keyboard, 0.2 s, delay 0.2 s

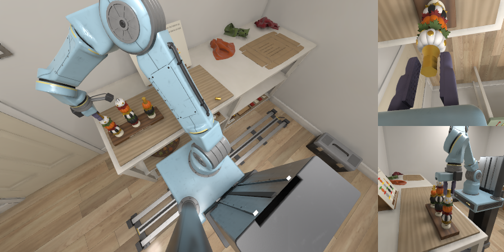R -394 472 288, 0 100 0, 62 0 -78, 27. Camera 701, 0 89 46, 100 0 0

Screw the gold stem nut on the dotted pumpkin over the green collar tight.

> d2 w5 q22
